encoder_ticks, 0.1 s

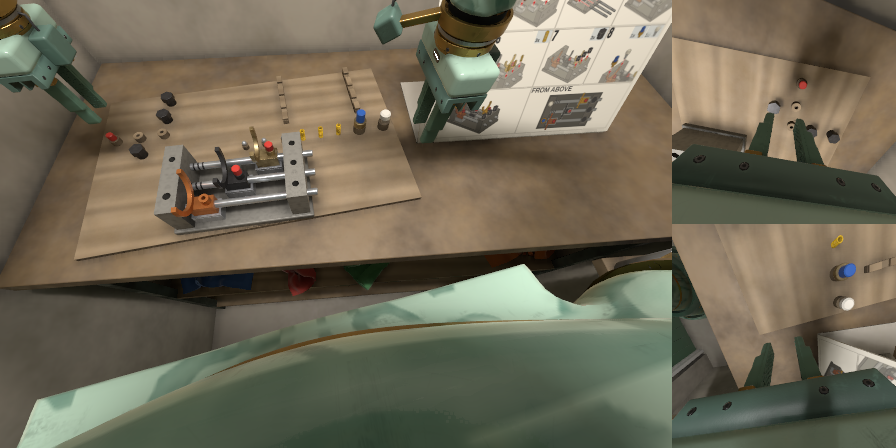R joints 120 56 -99 126 135 -107 20, 415 -223 968, 0 1 -100, 99 -11 0, 30. L joints 97 40 -73 72 128 -128 -19, 608 297 952, -1 -1 -100, 99 -11 -1, 29. Torso joints 242. Base. Camera 165 -15 1252, 39 -10 -91, -25 -97 0
3411,2685,923,3485,3589,827,2275,30,3149,2501,1223,2871,3506,591,1830,29,242,0,0,2048

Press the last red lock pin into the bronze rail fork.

3411,2686,923,3486,3590,826,2275,30,3103,2475,1264,2752,3406,637,1696,29,242,0,0,2048
